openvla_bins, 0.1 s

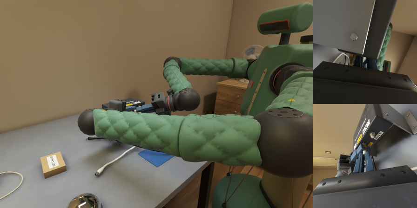R -69 28 713, -93 21 29, 36 61 71, 6. L -101 28 728, 52 -15 84, 11 -97 -23, 12. Camera 383, 2 -95 -32

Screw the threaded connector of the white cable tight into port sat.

128 128 128 128 128 128 0 128 128 128 112 123 143 0
